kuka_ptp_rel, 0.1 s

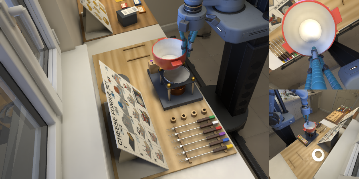R joints 23 -86 17 107 -22 66 36, 372 225 1041, 6 -2 -100, 19 -98 3, 7. Torso joints 793. Base. Camera 694 929 1662, -7 -68 -73, -96 24 -13

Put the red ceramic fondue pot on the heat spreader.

PTP_REL {A1 -0.72, A2 -0.89, A3 1.11, A4 0.16, A5 0.23, A6 -1.47, A7 2.82}
GRIP(0.0)
